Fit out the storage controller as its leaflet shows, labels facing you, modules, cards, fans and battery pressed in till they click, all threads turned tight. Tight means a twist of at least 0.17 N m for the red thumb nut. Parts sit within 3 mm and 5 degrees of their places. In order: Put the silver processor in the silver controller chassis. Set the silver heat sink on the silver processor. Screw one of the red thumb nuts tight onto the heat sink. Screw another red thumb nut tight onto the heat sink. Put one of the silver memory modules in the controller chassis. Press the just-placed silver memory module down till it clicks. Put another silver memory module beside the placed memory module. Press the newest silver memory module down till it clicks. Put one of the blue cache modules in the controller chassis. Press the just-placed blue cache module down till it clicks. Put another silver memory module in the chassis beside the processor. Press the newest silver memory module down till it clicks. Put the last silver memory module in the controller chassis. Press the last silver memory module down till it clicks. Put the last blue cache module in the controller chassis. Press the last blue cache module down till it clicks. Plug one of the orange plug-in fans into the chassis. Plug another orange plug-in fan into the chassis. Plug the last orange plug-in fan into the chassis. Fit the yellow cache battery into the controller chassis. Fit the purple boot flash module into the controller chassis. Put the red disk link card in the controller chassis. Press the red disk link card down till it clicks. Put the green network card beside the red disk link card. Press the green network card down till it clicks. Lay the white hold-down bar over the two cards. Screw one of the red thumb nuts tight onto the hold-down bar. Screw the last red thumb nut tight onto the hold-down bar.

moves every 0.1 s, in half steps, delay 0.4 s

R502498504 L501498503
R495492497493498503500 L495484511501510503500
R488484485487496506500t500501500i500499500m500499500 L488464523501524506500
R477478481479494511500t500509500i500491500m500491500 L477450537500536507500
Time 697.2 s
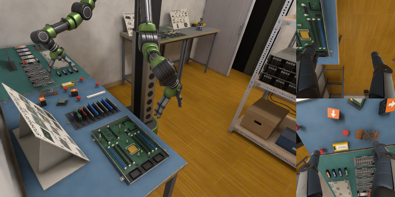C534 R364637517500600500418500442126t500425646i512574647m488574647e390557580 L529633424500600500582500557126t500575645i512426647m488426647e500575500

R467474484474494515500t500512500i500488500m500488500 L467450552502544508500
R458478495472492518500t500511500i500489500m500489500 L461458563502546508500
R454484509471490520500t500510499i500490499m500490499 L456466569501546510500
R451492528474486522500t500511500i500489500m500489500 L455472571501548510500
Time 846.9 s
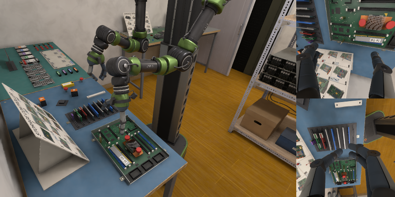C534 R435621473504600503577495563014t500484645i512515647m488515647e488596552 L466630399472595511557526422126t500575646i512426647m488426647e539581459

B521516461
B529521448
B533524441
B532523442
B527519451
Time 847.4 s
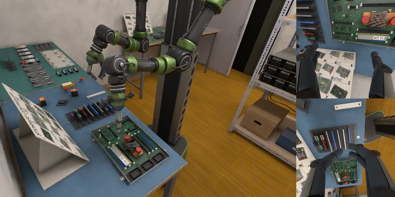C534 R432621475504600503580495560014t500484645i512515647m488515647e488596551 L460629400472595512554525420126t500575646i512426647m488426647e538581457

B518513466
B508506484
hold
hold
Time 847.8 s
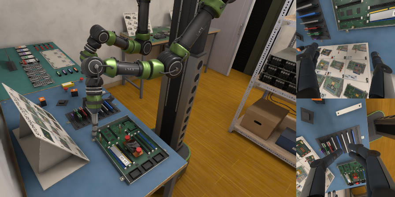C534 R424621476504600503589495545014t500484645i512515647m488515647e492596543 L439630396475595517540526412126t500575646i512426647m488426647e525581443

hold
hold
hold
hold
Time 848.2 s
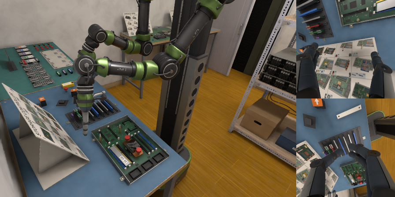C534 R422621478504600502591495541014t500484645i512515647m488515647e494596541 L433629399475595518536526410126t500575646i512426647m488426647e520582438

hold
hold
hold
hold
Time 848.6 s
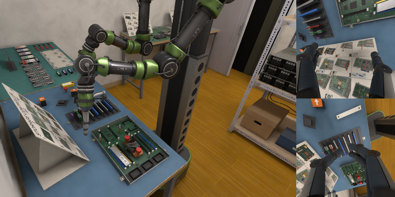C534 R422621478505600502591495541014t500484645i512515647m488515647e493596540 L433630398476595518536526410126t500575646i512426647m488426647e520581438

hold
hold
hold
hold
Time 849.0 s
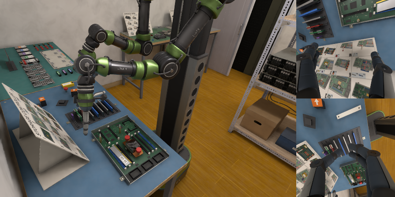C534 R422621478504600502591495541014t500484645i512515647m488515647e494596540 L433629399475595518536526410126t500575646i512426647m488426647e520581438

hold
hold
hold
hold
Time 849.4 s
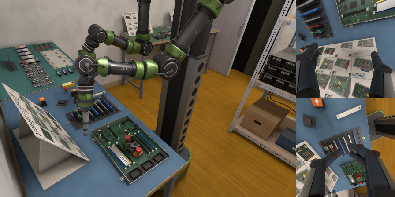C534 R422621478505600502591495541014t500484645i512515647m488515647e494596540 L433630398476595518536526410126t500575646i512426647m488426647e520581438

hold
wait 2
L512506500496508500500t500493500i500508500m500508500
L520514498493518500500t500488500i500512500m500512500
L527522495491524499500i500512500m500512500
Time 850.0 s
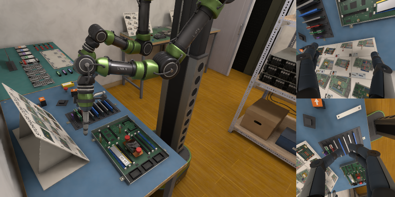C534 R422621478505600502591495541014t500484645i512515647m488515647e494596540 L433630398476595518536526410126t500575646i512426647m488426647e520581438

L528522494488528500500t500490499i500511499m500511499
L528524494488528500500t500490500i500511500m500511500
L528524494488528500500t500489500i500511500m500511500
L528524494489528498500t500488500i500512500m500512500
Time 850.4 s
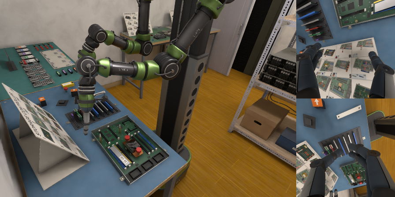C534 R422621478505600502591495541014t500484645i512515647m488515647e494596540 L435631398477596517531524408114t500566646i512435647m488435647e521582439

L529524495489528498500t500489499i500512497m500512497
L529524495491528499500t500489495i500512493m500512493
L529524495491528499500t500488489i500513487m500513487
L529524495491530499500t500487485i500512487m500512487
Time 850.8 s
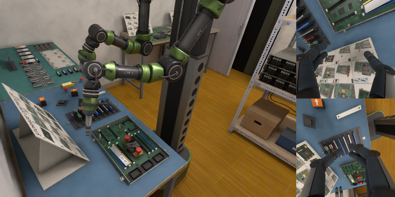C534 R422621478505600502591495541014t500484645i512515647m488515647e494596540 L439635397480597514516518403089t500554646i512448647m488448647e526585440

L528524494490530496500t500488488i500511490m500511490
L528524494490528496500t500489493i500505495m500505495
L528524494490528496500t500494498i500503498m500503498
L528524494492528497500t500500499i500503499m500503499
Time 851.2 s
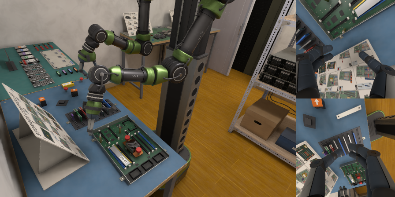C534 R422621478505600502591495541014t500484645i512515647m488515647e494596540 L444639396483598512501513401058t500540639i512464638m488464638e531588442

L529524495492530497500t500495498i500503499m500503499
L528524494492530497500t500486493i500510497m500510497
L529524495492530497500t500495498i500502499m500502499
L528524494492528497500t500503502i500499501m500499501
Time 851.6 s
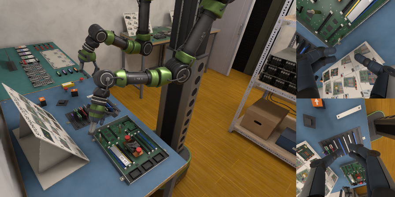C534 R422621478505600502591495541014t500484645i512515647m488515647e494596540 L448643395487599510485508401039t500528630i512472631m488472631e536590443

L529524495492528497500
L528524496492528497500
L527524495493530496500
L528524494493530496500
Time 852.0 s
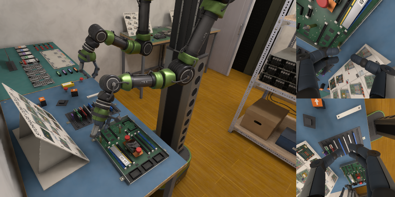C534 R422621478505600502591495541014t500484645i512515647m488515647e494596540 L452647394490599508468504405025t500520626i512478629m488478629e540591445

L528524494493530496500
L528524494495528497500
L528524496495528497500
L527524495495528497500
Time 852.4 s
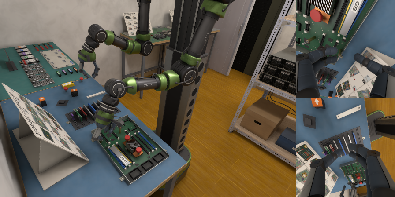C534 R422621478505600502591495541014t500484645i512515647m488515647e494596540 L456652393493600505453501411036t500527630i512474630m488474630e545593446

L528524494494530494500
L528524494494530494500
L527522495496528495500
L518516497
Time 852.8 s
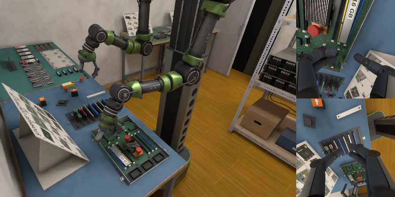C534 R422621478505600502591495541014t500484645i512515647m488515647e494596540 L461656392496600503440500420036t500527630i512474630m488474630e548594447

L513508499498510499500
hold
hold
hold
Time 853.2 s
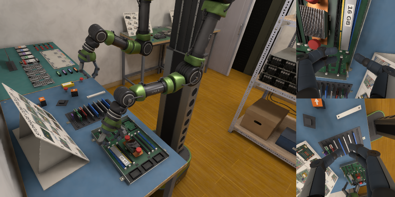C534 R422621478505600502591495541014t500484645i512515647m488515647e494596540 L465660391500600501428500431036t500527630i512474630m488474630e551594448

hold
L501514503500498500500
L501528503
L501542503498496499500
L501544503
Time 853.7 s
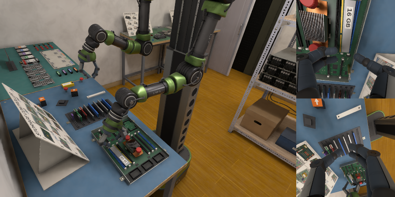C534 R422621478505600502591495541014t500484645i512515647m488515647e494596540 L466660391500600500426500433036t500527630i512474630m488474630e552595448

L502540501
L503534502500500500500
L503526502
L503518502
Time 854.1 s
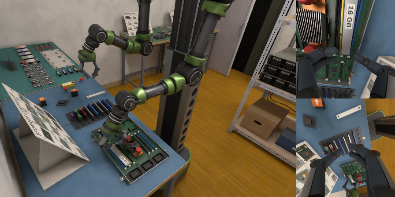C534 R422621478504600502591495541014t500484645i512515647m488515647e494596540 L466665391500600500427500432036t500527630i512474630m488474630e551594448

hold
L505510503
hold
Lt500501500
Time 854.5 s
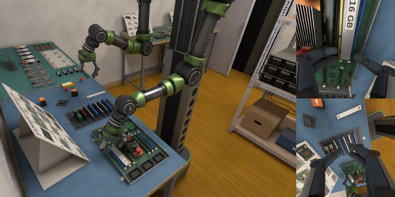C534 R422621478504600502591495541014t500484645i512515647m488515647e494596540 L466670391501600500427500432036t500527630i512474630m488474630e550594447

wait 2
L506500506t500499500i500501500m500501500
L507496507t500495499i500504499m500504499
Lt500491496i500507497m500508497
Lt500501501i500500501m500501500
L504502505
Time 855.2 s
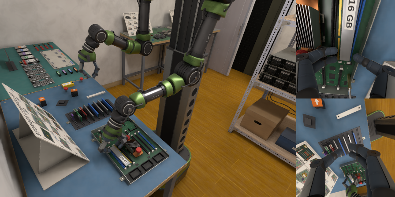C534 R422621478505600502591495541014t500484645i512515647m488515647e494596540 L465671391501600500427501432034t500525629i512474630m488474630e549594447

L503506502i500495502
hold
L505508503i500496501
hold
